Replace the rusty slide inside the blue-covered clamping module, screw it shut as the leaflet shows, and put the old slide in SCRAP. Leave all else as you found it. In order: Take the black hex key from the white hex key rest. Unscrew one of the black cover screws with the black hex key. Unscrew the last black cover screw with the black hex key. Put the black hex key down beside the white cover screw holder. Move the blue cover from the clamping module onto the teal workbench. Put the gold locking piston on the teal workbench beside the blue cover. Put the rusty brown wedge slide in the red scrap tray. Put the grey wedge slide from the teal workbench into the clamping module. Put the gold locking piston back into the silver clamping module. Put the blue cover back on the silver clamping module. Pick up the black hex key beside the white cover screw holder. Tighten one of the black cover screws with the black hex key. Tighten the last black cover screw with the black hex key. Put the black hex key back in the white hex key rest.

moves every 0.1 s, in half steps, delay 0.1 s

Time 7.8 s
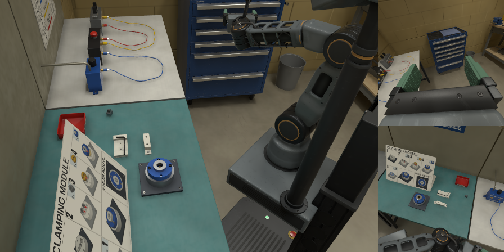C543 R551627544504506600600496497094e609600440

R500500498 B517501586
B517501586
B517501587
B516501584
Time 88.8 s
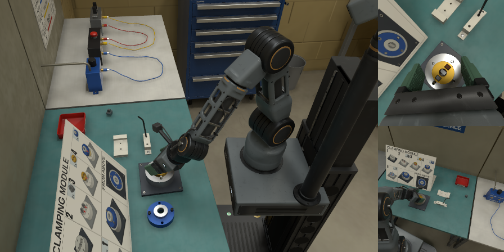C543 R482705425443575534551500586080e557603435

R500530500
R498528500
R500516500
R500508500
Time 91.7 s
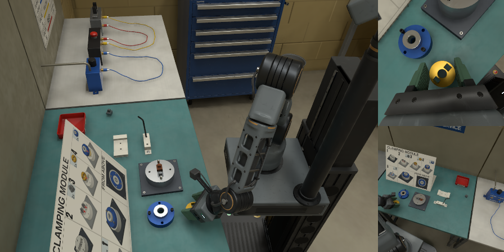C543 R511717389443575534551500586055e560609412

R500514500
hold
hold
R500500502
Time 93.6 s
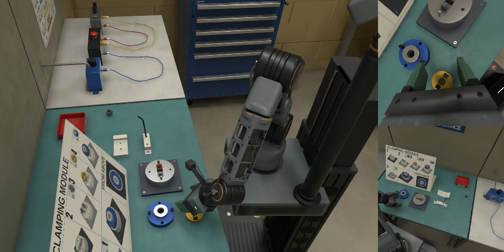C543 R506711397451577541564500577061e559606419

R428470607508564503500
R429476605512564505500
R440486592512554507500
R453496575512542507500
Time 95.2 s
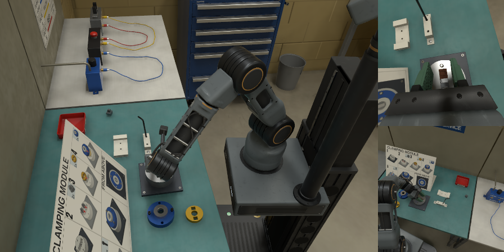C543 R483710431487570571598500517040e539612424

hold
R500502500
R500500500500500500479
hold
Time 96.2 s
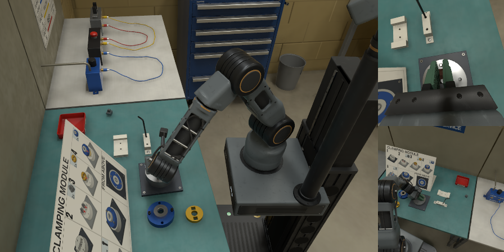C543 R483711431487570571598500518011e538613424

R500468500
R492460505500498500500
R454470527498492498500
R414486550496484498500
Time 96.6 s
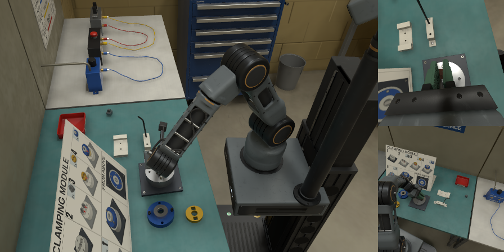C543 R481704432486570570598500519011e541611426

R391498567496478498500
R389500567498476500500
R391500563498476500500
R389502565498474500500
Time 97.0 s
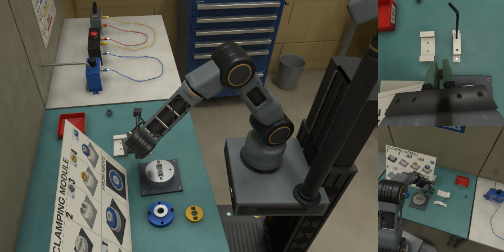C543 R459703445477572566594499533011e534613431

R391504565498476502500
R391504565498476502500
R389502563500476502500
R389502565500474502500
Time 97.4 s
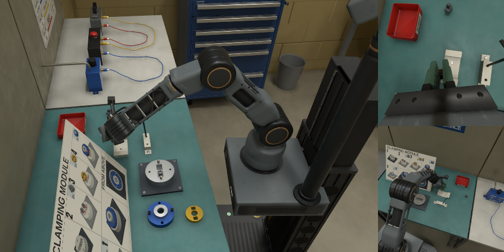C543 R436703459467573560587499549011e524620438

R389504565500474502500
R389506565502476504500
R389506565502476504500
R391506563502476504500
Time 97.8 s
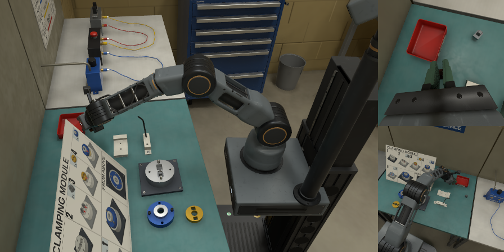C543 R413704473456572554577500563011e513632445

R406504556502480504500
R425506543504484504500
R448504530504488502500
R467504520502492502500
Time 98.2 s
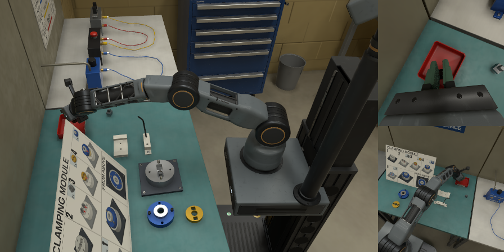C543 R395705483448570549568500573011e504650452

R481504511
hold
R496502500500498500500
hold
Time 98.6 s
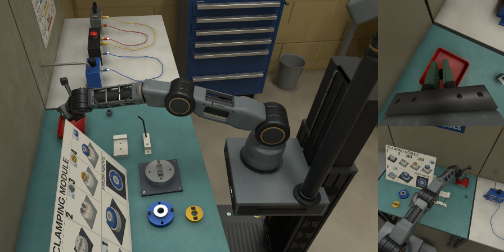C543 R391705485446570548567500575011e501658453

hold
hold
R500534500
R500562498
R498556500
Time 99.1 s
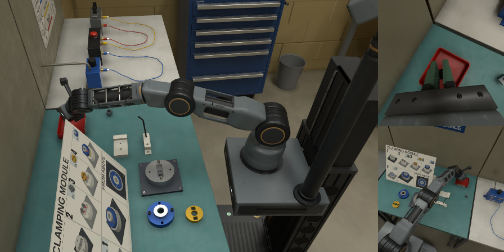C543 R391708485446570547566500575011e501660453

R498524498
R500506500
hold
hold
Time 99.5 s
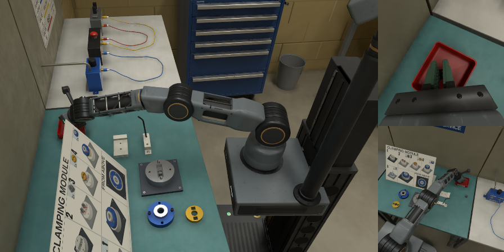C543 R391715485446569548566500575011e500664453

R500504500500500500515
R500504500500500500509
hold
hold
hold
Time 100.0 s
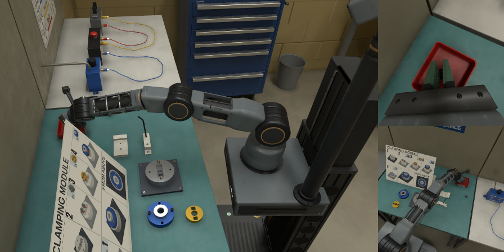C543 R391715485446569548566500575011e500663453

hold
hold
hold
R500480500
R506464504498506498524
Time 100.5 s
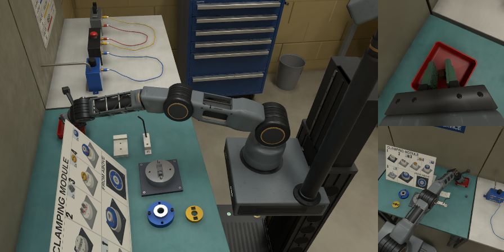C543 R391716485446569548566500575020e500664453

R536466525492530495500
R567482547487556491500
R584490558487572491500
R586496560493576491500
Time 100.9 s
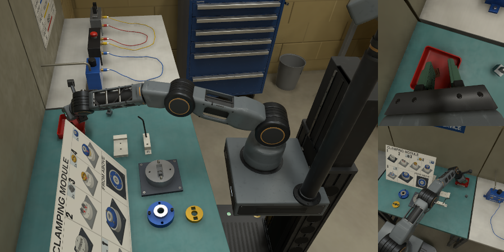C543 R398710490459574553580501560035e501659454

R588500560500578494500
R586500558506576496500
R575500549512564499500
R561500540514552499500
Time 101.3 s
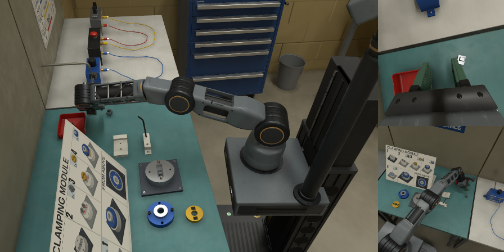C543 R416709502495576565600499509044e501660457

R544504527512536499500
R529504518508524499500
R515504509504512500500
R508502505502506500500
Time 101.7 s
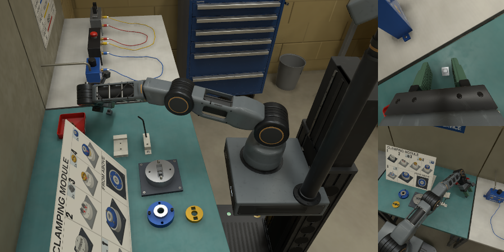C543 R426710509514571569598500480044e501663459

hold
R500500502
hold
hold
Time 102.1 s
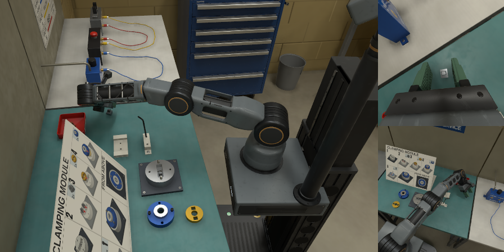C543 R426710509516570569597500478044e501663460

R502518498500500500478
R502532498
R500530498
R500516500
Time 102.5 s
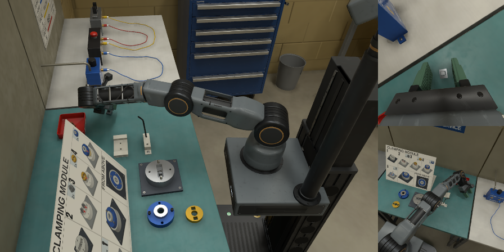C543 R427714509516570569597500478044e501664460

R500506500
R502504500
hold
R500500500500500500478
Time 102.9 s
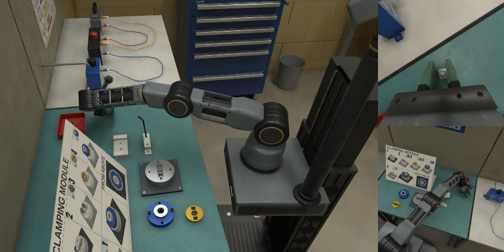C543 R427716509516570569597500478022e500665460

hold
hold
hold
hold
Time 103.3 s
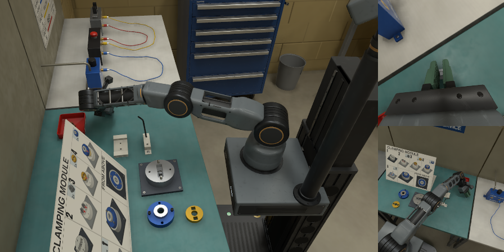C543 R427716509516570569597500478011e500665460

hold
R500480500
R502462496
R516458477500496500500
R531466454500494500500
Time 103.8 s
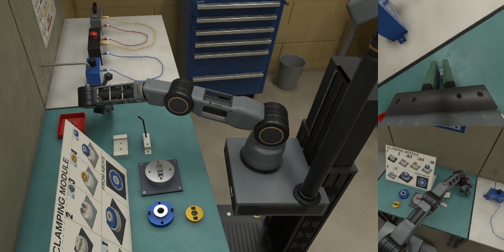C543 R427711509516570569598500478011e501663459

R540468443500492500500
R551472431498490500500
R564476414498488500500
R575476397498486500500
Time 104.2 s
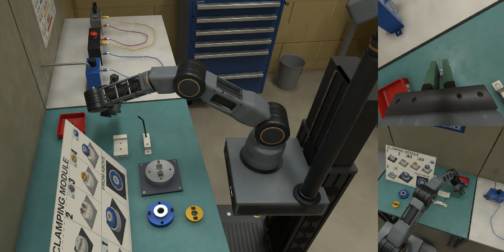C543 R437705495510570570599500485011e508641454

R578480391498484498500
R578482393498484498500
R578486393498486498500
R580488391500486500500
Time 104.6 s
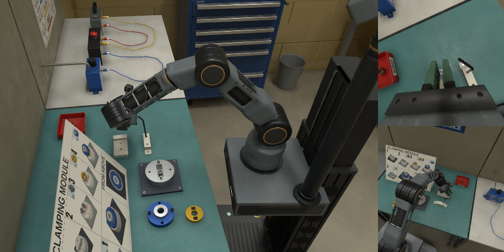C543 R453701473502571571600500497011e521622443

R578490391500484500500
R578492391500484498500
R578496391500484498500
R571500401502486498500
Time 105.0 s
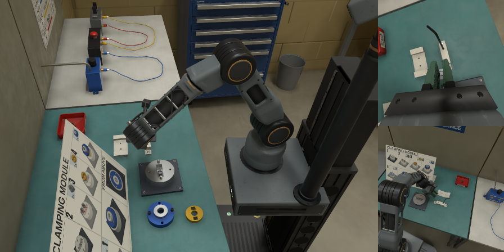C543 R470699449493571570600500509011e535612434

R558504418502488500500
R542508439500492500500
R527510460500496498500
R516510477500498498500
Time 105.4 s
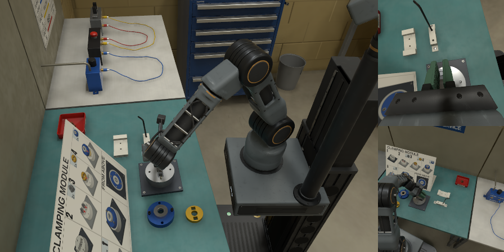C543 R482700433487570570598501517011e543609428

R505510488
hold
R500502500
hold
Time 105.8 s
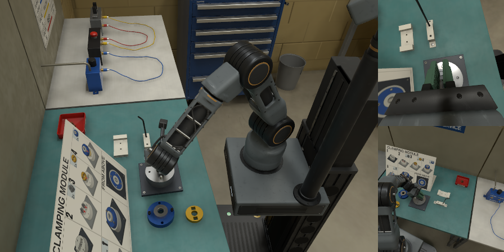C543 R483702431487570570598500518011e543610427

hold
hold
R500512500500500502500
R500526500
R500526500
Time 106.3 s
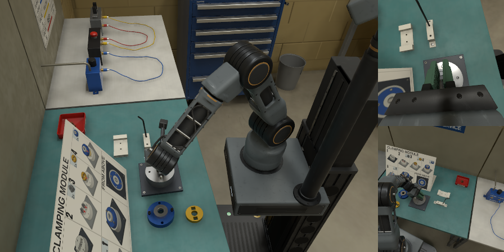C543 R483703431487570570598500518011e543610426

R500520500
R500516500
R500518500
R500518500
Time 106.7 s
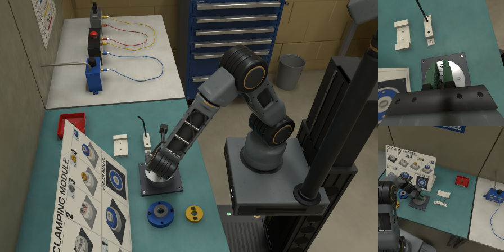C543 R483708431487570570598501518011e540612425

R500516500
hold
hold
R500504500498500500515
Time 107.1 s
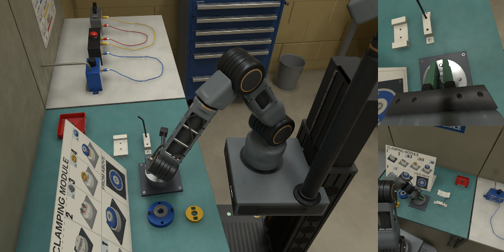C543 R483710431487570570598501518011e538613424

R500504500498500500509
hold
hold
hold
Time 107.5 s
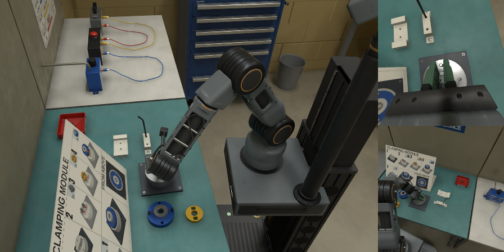C543 R483711431487570570598501518018e538613424

hold
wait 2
R500482500
R505466492500496500540
R529474458494474498540
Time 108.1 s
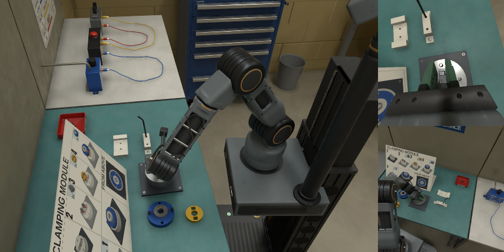C543 R483710431487570570598501518020e539612424

R556492418488452493540
R567504398489442491540
R569510397490440493540
R569516397494438498540
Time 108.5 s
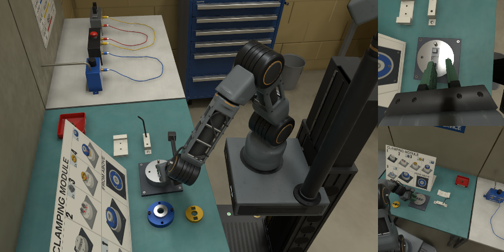C543 R493707417470575559589499546027e551607424

R567520398498440500540
R556524414500450502535
R545526433502460502500
R531524454502472502500
